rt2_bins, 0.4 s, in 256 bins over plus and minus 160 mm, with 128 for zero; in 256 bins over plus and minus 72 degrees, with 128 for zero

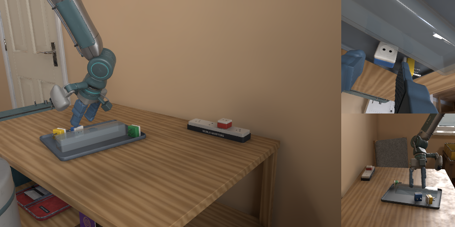R 474 15 852, 7 59 -81, -99 12 0, 48. Base. Camera -248 -686 1152, 87 41 -28, 43 -90 -2

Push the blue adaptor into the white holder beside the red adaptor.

0 131 141 104 128 128 128 119 128 128 128
